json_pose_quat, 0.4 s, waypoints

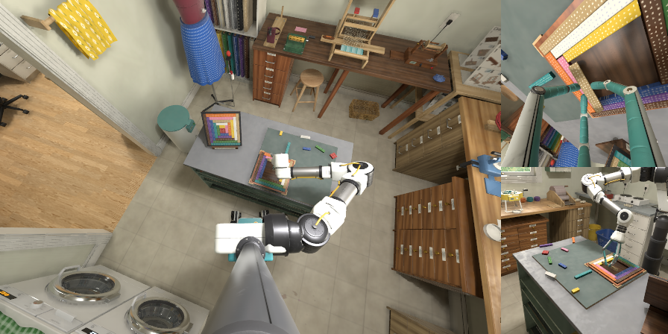R 499 -193 62, 37 -5 -93, -13 99 -11, 21, tips 0 -15 199, 18 11 199, -13 6 199. Base. Camera 32 -9 1166, 36 0 -93, -1 -100 0
{"arm": {"position": [0.499, -0.193, 0.062], "rotation": [0.187, -0.073, 0.979, -0.041], "gripper": 0.021, "thumb": [0.000, -0.015, 0.199], "index": [0.018, 0.011, 0.199], "middle": [-0.013, 0.006, 0.199]}, "base": [0.000, 0.000, 0.000]}

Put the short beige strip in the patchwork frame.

{"arm": {"position": [0.500, -0.190, 0.061], "rotation": [0.190, -0.077, 0.978, -0.039], "gripper": 0.006, "thumb": [0.000, -0.011, 0.198], "index": [0.008, 0.004, 0.196], "middle": [-0.007, 0.006, 0.197]}}
